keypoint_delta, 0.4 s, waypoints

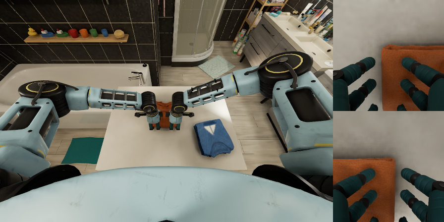R 41 605 264, -6 100 0, 0 0 -100, 35, tips 19 -26 131, 19 25 131, -19 26 131, -19 -26 131. L -61 604 264, 7 100 0, -1 0 100, 36, tips 19 26 131, 19 -27 131, -19 -27 131, -19 27 131. Base. Head 0 60. Camera 657, 0 87 50, 100 0 0

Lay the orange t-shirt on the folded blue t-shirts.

R499526492501495522501503513t500500500i500500500m500500500r500500500 L501526491497496515497504524i500500500m500499500r500500500 B500500500
